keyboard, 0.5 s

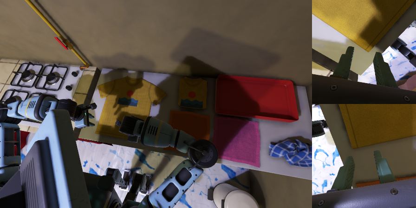R -178 795 129, 0 100 0, 17 0 99, 36. L -444 745 196, 0 100 0, 24 0 -97, 36. Base. Camera 898, -10 93 35, 99 11 0

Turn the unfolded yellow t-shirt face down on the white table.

R> a5 f35 L> a25 f64 s12 e17
